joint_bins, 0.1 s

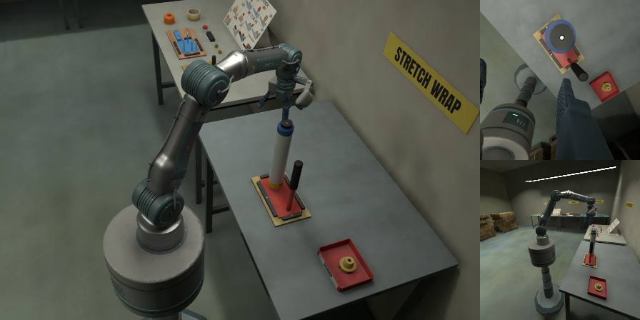R joints -7 23 83 -5 72 169, 607 54 498, 3 -8 -100, 35 -93 9, 90. Torso joints 478. Base. Camera -344 -797 1551, 46 52 -72, 79 -61 6

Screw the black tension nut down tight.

done
